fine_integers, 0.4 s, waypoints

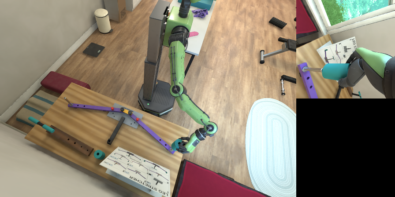R 266 -763 260, -64 1 -77, -4 -100 2, 33, tips 15 13 124, 15 76 125, 6 45 63, -10 43 56. Base. Camera 87 -990 1139, -10 47 -88, 95 30 5
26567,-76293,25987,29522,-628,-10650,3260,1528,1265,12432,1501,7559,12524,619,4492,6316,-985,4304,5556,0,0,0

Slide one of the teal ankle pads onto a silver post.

26583,-76313,24629,29510,-564,-10667,1779,1643,3726,12019,1726,5188,11941,620,4494,6308,-979,4136,5702,7,0,2
